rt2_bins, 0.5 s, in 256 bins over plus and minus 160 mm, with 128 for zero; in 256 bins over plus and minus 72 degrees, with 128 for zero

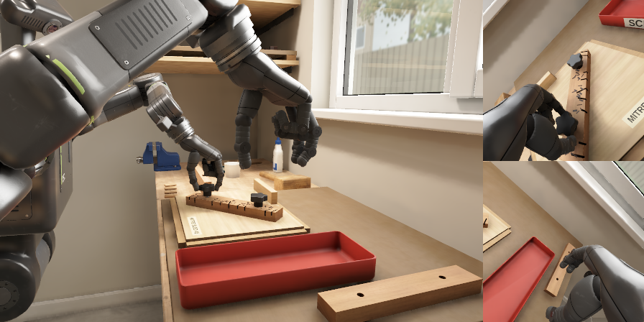R 401 -406 255, 0 0 -100, 100 0 0, 66, tips 15 6 124, 24 88 126, 6 87 125, -10 40 66, -21 39 60. L 409 -1 112, 0 0 -100, -94 33 0, 21, tips 14 -21 124, 15 -72 125, 7 -43 69, -10 -40 62, -21 -40 56. Base. Camera 204 -804 332, 35 92 -18, 94 -35 0

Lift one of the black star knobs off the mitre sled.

0 128 128 128 128 128 128 78 128 128 128 128 128 128 128 128 128 128 128 128 128 128 128 128 128 128 128 128 229 237 129 128 128 128 128 128 128 128 125 128 128 125 127 128 126 128 128 128
